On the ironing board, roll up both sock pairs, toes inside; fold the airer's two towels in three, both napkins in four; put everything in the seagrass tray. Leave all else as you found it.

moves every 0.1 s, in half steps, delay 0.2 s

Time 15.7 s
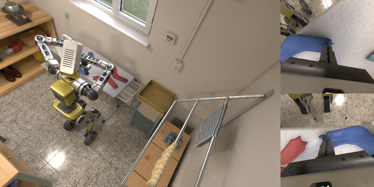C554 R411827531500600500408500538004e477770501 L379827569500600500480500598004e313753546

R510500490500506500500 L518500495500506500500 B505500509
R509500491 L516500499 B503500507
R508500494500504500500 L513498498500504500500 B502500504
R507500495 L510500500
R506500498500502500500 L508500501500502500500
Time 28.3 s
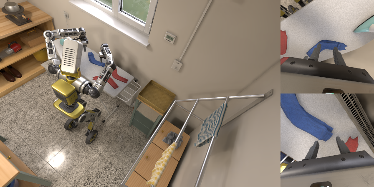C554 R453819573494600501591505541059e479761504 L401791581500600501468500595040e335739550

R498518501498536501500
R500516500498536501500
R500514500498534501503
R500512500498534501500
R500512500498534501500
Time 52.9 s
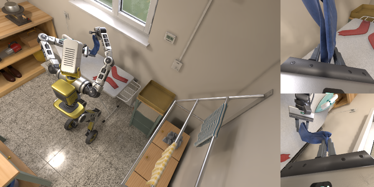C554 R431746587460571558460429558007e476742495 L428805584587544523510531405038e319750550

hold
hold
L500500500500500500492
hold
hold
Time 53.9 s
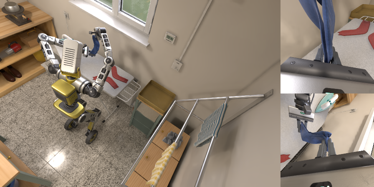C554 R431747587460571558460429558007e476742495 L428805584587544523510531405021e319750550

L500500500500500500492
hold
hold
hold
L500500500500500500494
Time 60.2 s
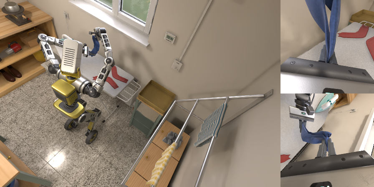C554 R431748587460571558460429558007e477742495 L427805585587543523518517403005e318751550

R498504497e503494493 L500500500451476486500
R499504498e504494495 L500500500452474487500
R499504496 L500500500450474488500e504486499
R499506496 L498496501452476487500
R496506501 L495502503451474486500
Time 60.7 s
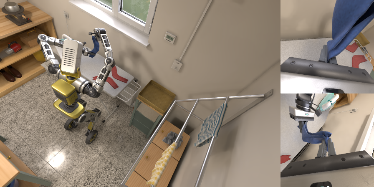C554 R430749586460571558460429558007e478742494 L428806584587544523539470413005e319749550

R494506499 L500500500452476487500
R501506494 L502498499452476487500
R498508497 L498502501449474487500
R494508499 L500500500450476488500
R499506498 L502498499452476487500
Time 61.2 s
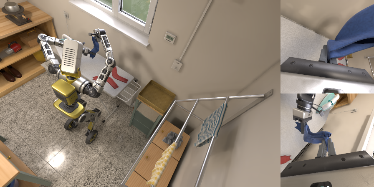C554 R430751585460570558460429558007e480742494 L428805584587544523549432446005e318751550

R497508500 L498500501452474487500
R496510498 L500500500452476487500
R496510498 L500500500452476487500
R494510499 L498500501449476487500
R494510499 L500500500452476487500
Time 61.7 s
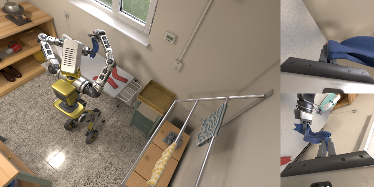C554 R429753585460571558460429558007e481742493 L428805584587544524546412493005e318751550

R494510499 L500500500452474487500
R494510499 L502500499452476487500
R494512499 L502500499452476487500
R494512499 L498500501450476488500
R494512499 L500500500450476488500
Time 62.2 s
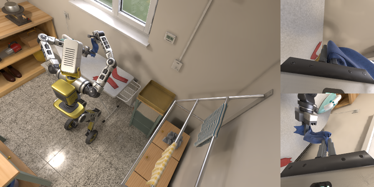C554 R427756584460570558460429558007e482743493 L428805584587544524531415543005e318751550

R494510499 L500500500451474486500
R494512499 L500500500451474486500
R494512499 L500500500452476487500
R494512499 L500500500452476487500
R494510499 L500500500455478488500
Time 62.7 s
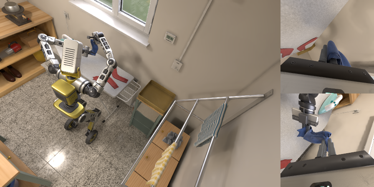C554 R426759584460571558460429558007e483744494 L427805584587544524507442581005e318751550

R497506500 L500500500471486493500
hold
hold
hold
hold
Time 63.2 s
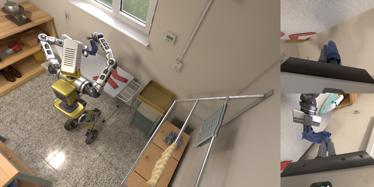C554 R425761584460571558460429558007e483745494 L427805585587544524490469595005e318751550

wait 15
L500500500499500498508
hold
hold
hold
hold
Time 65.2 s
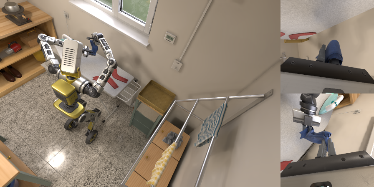C554 R425761584460571558460429558007e483745494 L427805585587544523490469595013e318751550

hold
hold
R503498500
R504494499
R507490500
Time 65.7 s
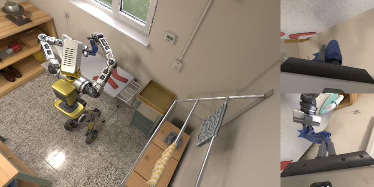C554 R425761584460571558460429558007e483745494 L427805585587544523490469595013e318751550

R507490500
R507490500
R507492500
R507492500
R507492500
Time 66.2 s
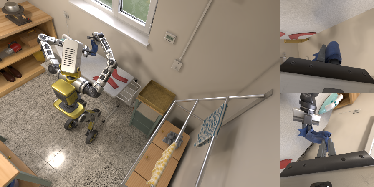C554 R426759584460571558460429558007e483744493 L427805585587544523490469595013e318751550

R506490501
R506490501
R506492501
R507492500
R506494501
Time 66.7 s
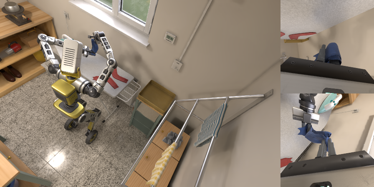C554 R428757584460571558460429558007e483744493 L427805585587544523490469595013e318751550

R503496500
hold
hold
hold
hold
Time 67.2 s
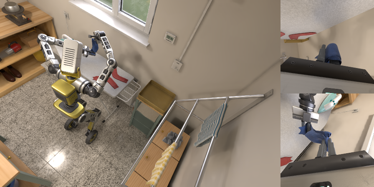C554 R429755584460571558460429558007e483744493 L427805585587544523490469595013e318751550

R502498499
R504494499
R506492501
R506492501
R504494499
R506494498
R507492500
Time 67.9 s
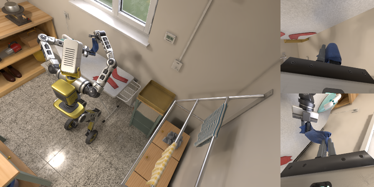C554 R430754584460571558460429558007e482743493 L427805585587544523490469595013e318751550

R506492501
hold
hold
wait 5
L500500500500500500487
hold
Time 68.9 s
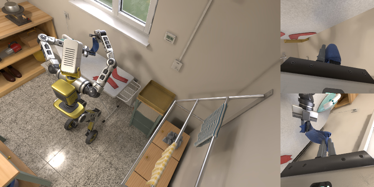C554 R431752584460571558460429558007e482743493 L427805585587544523490469595013e318751550

hold
R500504500 L500500500486492498500
R502508499500498503500 L500500500467482491500
R503512500499498506500 L500500500455478488500
R503512500500498507500 L500500500452476487500
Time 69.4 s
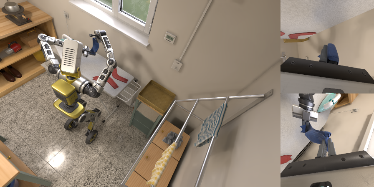C554 R431753584460571558460429558007e482743493 L427805585587544524488473595004e318751550

R500512500499498506500 L500500500452476487500
R500512500499498506500 L502500499452476487500
R500512500499498506500 L500500500452476487500
R500514500499498506500 L500500500452476487500
R503514500500498507500 L500500500452476487500
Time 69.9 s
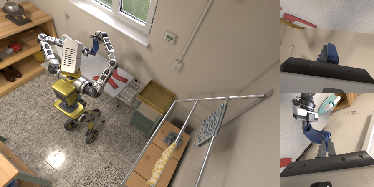C554 R432756584455569557463428558007e485746493 L427805584587544524466517593004e318751550

R501512502500498507500 L500500500452476487500
R500512500499498506500 L500500500452476487500
R500512500499498506500 L500500500452476487500
R503512500501498504500 L500500500452476487500
R503510500501498504500 L500500500452476487500
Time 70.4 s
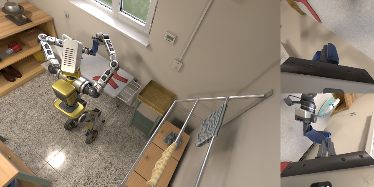C554 R432759585450566556466426558007e488749493 L428805585587544524453557567004e318751550

R502510499499498506500 L500500500452476487500
R502512499499498506500 L500500500452476487500
R502512499499498506500 L500500500452476487500
R502512499500498507500 L500500500452474487500
R500512500500498507500 L500500500452474487500
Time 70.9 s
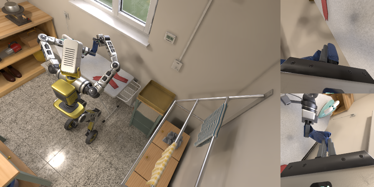C554 R432762585446564555469425558007e491753493 L427805585587544523451584524004e318751550

R501512502499498506500 L500500500452476487500
R501512502499498506500 L500500500452476487500
R500514500499498506500 L500500500452476487500
R500514500499498506500 L500500500452476487500
R500514500499498506500 L500500500452476487500
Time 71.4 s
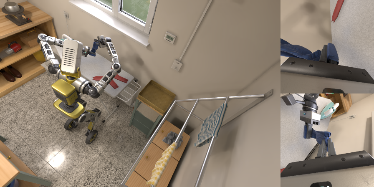C554 R433766585442561553472423558007e493756494 L427805585587544524462589475004e318751550

R500510500501498504500 L500500500464482491500
R500504500
hold
hold
hold
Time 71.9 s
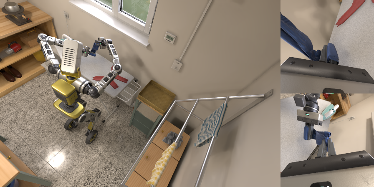C554 R433769585438559552474422557007e495759494 L428805585587544524476578442004e318751550

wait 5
L500500500499500498500
hold
hold
hold
hold
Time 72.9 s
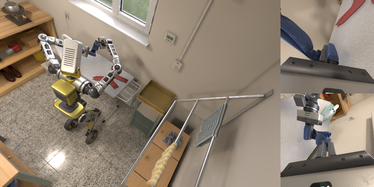C554 R432769585438559552474422557007e495759494 L428805584587544524476578442004e318751550

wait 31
R500506500500500503500 L500500500479490495500
R500512500499498506500 L500500500462480490500
R501516502499498506500 L500500500453476489500
R500514503499498506500 L500500500452476487500
R498514501499498506500 L500500500452476487500
R498514501500498507500 L500500500452476487500
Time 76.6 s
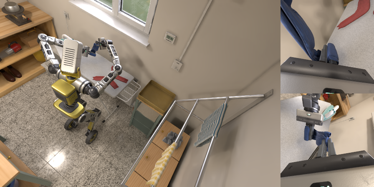C554 R433771585436558551476422558007e496762494 L428805584587544524488564424004e318751550

R498514501 L500500500452476487500
R497514500 L500500500452476487500
R496512498 L498500501452476487500
R496510498 L500500500452476487500
R496510501 L500500500452474487500
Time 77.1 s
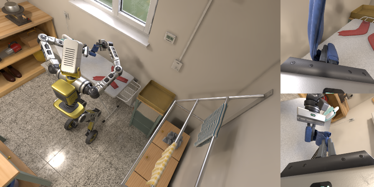C554 R432775585433555550478421558007e497765494 L428805584587544523513526404004e318751550

R494512499 L500502500452474487500
R494512499 L500500500452476487500
R494512499 L500500500452476487500
R494512499 L500500500452476487500
R494512499 L500500500452476487500
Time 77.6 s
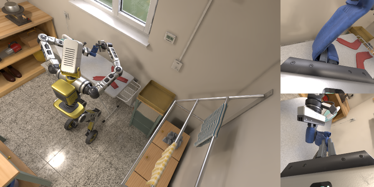C554 R431778585433555550478421558007e497766494 L427805584587544524535481408004e318751550

R494510499 L500500500452476487500
R494510499 L500500500455478488500
L500500500473486492500
hold
hold
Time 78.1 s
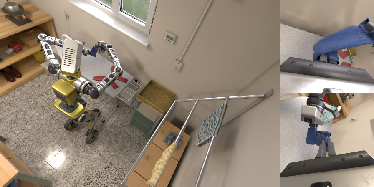C554 R429781584433555550478421558007e498768494 L428805584587544523547441435004e318751550

R505508479 L500500500500500500500
R506516459
R505520455
R499520464
R497522471
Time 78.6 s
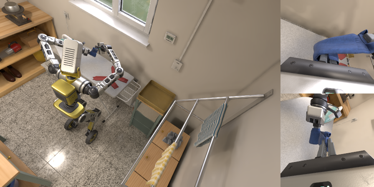C554 R430782580433555551478421558007e501768491 L427805585587544524548438438004e318751550

R496524473
R494526477
R492526481
R491526484
R490526485
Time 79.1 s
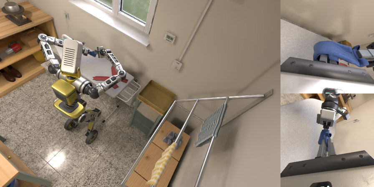C554 R429788572433555551479421557007e507770486 L428805585587544524548438438004e318751550

R490526490
R489526491498498501500e502502499
R488524496
R487522499
R488524501
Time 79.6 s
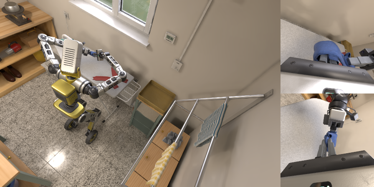C554 R426795569433555550479421558007e508772485 L428805585587544524548438438004e318751550

R490522502
R488520504
R489518505500500500507
R492514503
R494510502500500500512
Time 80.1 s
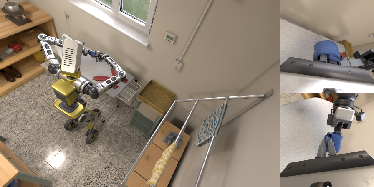C554 R423801570433555550479421558008e507773487 L428806584587544524548438438004e318751550

hold
R498504501500500500506
R499504498
R499504496
R509496491
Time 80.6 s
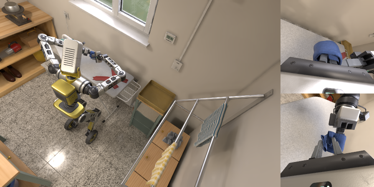C554 R422803570433555550479421558030e506774488 L427805585587544524548438438004e318751550

R518488487
R523482484
R522482482500500500503
R520482483
R520482483
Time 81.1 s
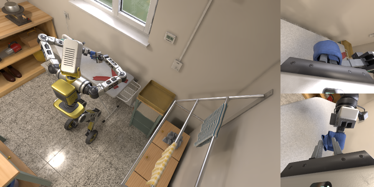C554 R425802568433555550479421558030e508774485 L428805585587544524548438438004e318751550

R521482485
R521482485
R512490489
hold
hold
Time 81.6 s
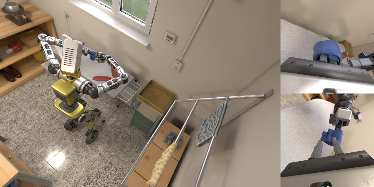C554 R430797563433555550479421558033e512773480 L428805585587544524548438438004e318751550

hold
R500500500
hold
hold
hold
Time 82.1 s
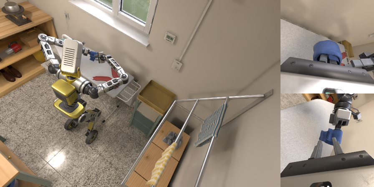C554 R431797563433555550479421558033e513773479 L427805585587544524548438438004e318751550

hold
hold
hold
hold
hold
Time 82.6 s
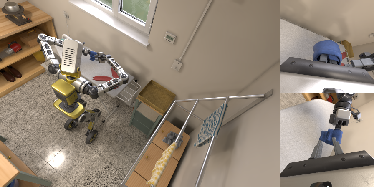C554 R431797563433555550479421558033e513773479 L428805585587544524548438438004e318751550

hold
hold
hold
hold
L496500515504498502500
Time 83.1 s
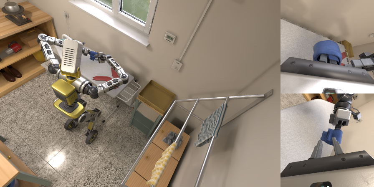C554 R431797563433555550479421558033e513773479 L428805585587544524548438438004e318751550

L489498530511498505500
L488498538511496505500
L488498538507492503500
L489500537504492502500
L488500538504492502500
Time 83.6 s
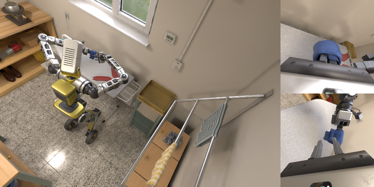C554 R431797563433555550479421558033e513773479 L426805590585544527551443436004e318750550

L488502538504492502500
L488502538504490502500
L488504538502490503500
L489506540501492502500
L487510541501492502500
